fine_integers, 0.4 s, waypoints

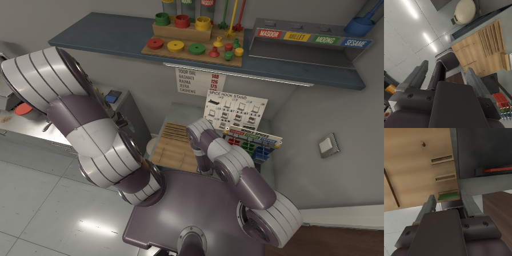R 281 -2 55, 25 -1 -97, 0 -100 1, 64. L 254 423 391, 0 1 -100, 76 -65 0, 94. Base. Camera 9 19 983, 52 12 -85, 24 -97 0
28076,-242,5516,31088,20,3976,6405,25378,42336,39133,-28487,-13130,-99,9400,0,0,0

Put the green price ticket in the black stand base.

28072,-197,4208,31099,24,3975,6405,25400,42311,39134,-28491,-13132,-86,9400,-1,-9,-2
